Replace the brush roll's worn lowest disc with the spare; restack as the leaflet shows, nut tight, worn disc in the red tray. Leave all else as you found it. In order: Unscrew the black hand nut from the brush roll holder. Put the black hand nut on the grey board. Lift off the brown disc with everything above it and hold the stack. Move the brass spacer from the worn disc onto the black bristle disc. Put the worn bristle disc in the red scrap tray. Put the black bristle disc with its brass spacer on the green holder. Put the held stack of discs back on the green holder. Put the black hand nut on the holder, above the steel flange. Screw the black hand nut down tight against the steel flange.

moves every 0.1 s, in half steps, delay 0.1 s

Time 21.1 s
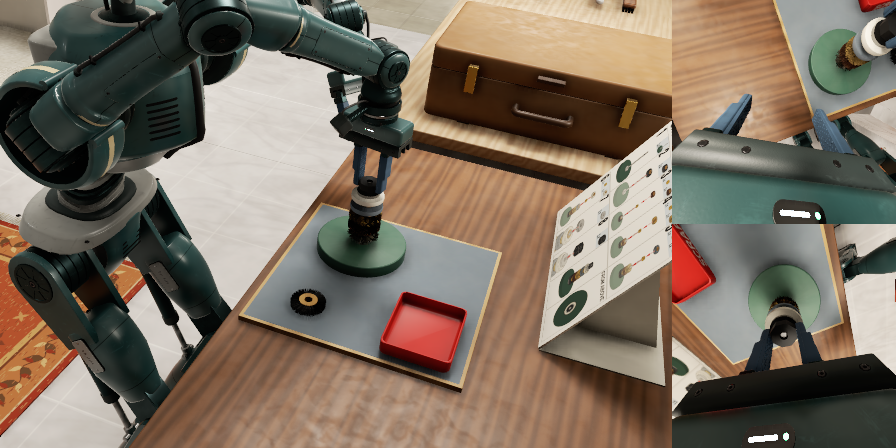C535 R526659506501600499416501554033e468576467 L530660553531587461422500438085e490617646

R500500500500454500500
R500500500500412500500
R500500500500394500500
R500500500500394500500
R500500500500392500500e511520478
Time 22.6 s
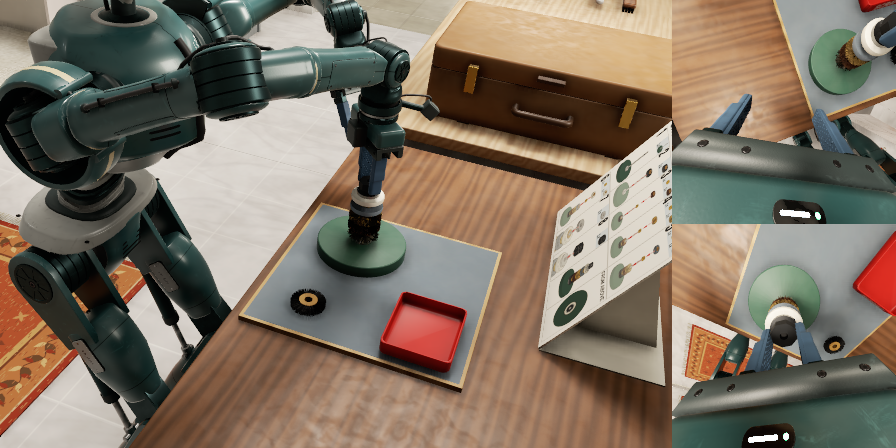C535 R526659506500600500547500412032e475592451 L530660553531587461422500438085e490617646

R500500500499392498500
R500500500498392499500e505514496
R501500502498392499500
R501500502499392498500
R501500502499392498500
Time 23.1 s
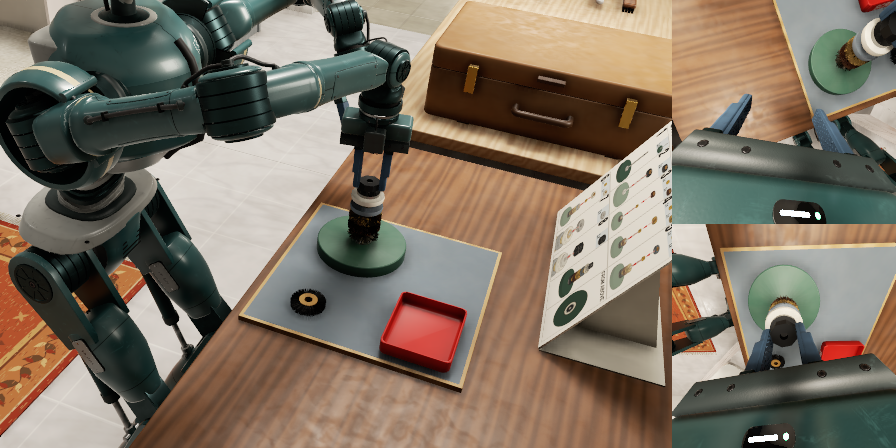C535 R526659506500600500600500495032e477598449 L530660553531587461422500438085e490617646

R500500500499392498500
R500500500499392498500e503510497
R500500500499392498500
R500500500500392500500
R500500500500392500500
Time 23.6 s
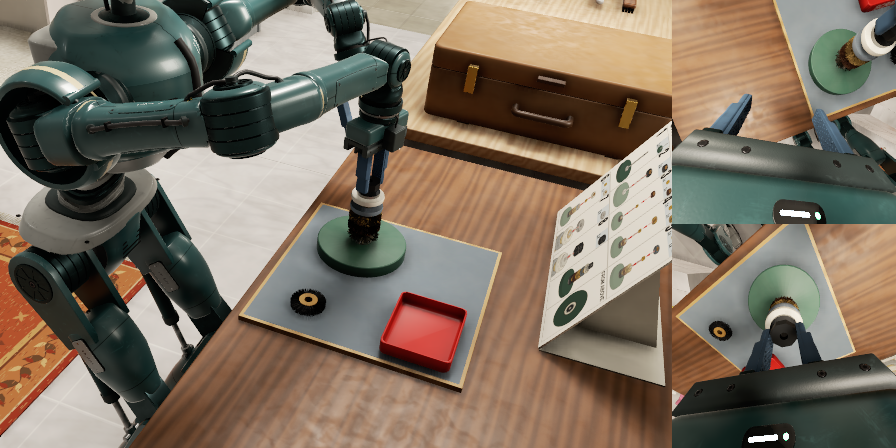C535 R527659506500600500555500584032e478602448 L530660553531587461422500438085e490617646

R500500500500396500500
R498500501500418500500
R498500501500444500511
R500500500500472500500
hold
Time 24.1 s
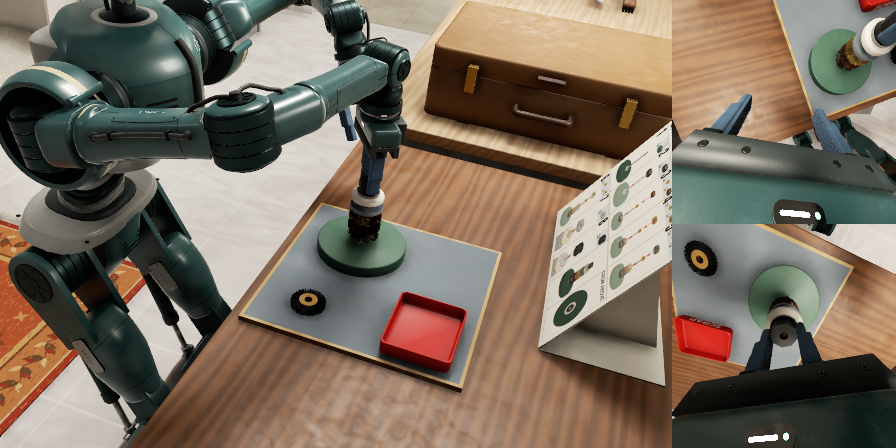C535 R526659506500600500475500597037e479606447 L530660553531587461422500438085e490617646

R500500500
R500500500500500500500
hold
hold
R500500500500546500500e496488501
R500500500500592500500
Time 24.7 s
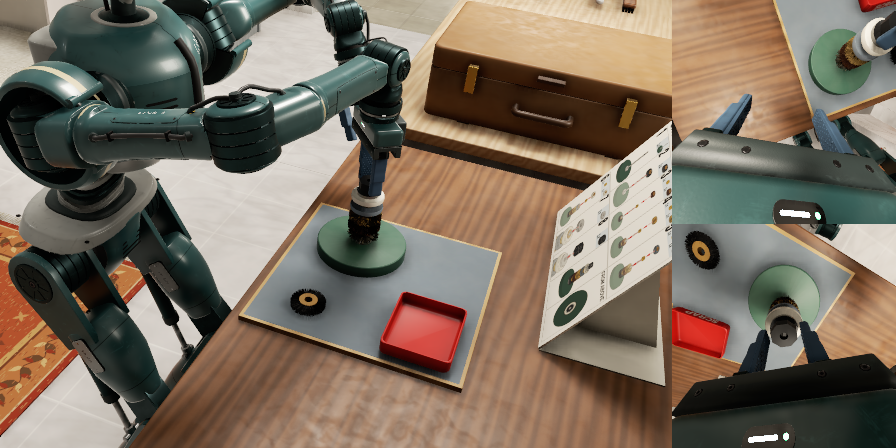C535 R526659506500600500471500596043e479606447 L530660553531587461422500438085e490617646

R500500500500606500500
R500500500500608500500
R500500500499608498500
R500500500501608498500
R500500500502608499500e495478504
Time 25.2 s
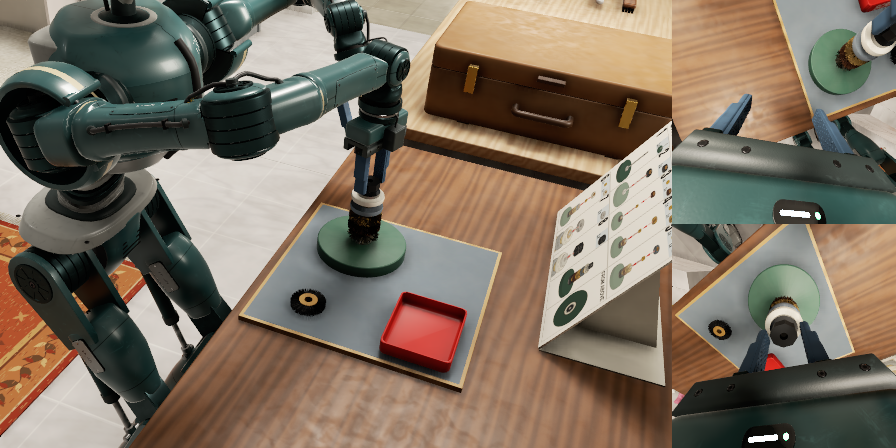C535 R526659506501600499570500571043e478602448 L530660553531587461422500438085e490617646

R500500500500608500500
R500500500500608500500
R500500500502608499500
R500500500502608499500
R498500501500610500500
